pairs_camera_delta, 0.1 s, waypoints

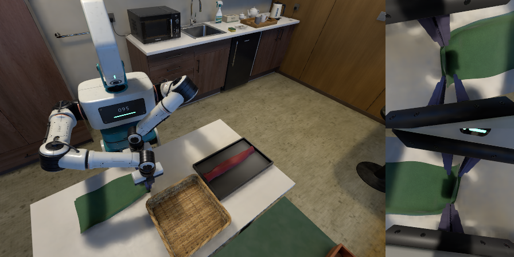R -219 287 923, -16 64 75, 86 -28 42, 2. L -276 218 993, -8 74 67, -87 28 -41, 24. Base. Camera 1651, 3 -72 -69

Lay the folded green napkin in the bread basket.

R: position x=+0 y=+0 z=+0 rotation rx=+0.0 ry=+0.1 rz=-0.3 grip=-2 | L: position x=+6 y=-5 z=+1 rotation rx=-0.1 ry=+2.4 rz=+2.2 | base forward=+0 left=+0 turn_left=+0.0
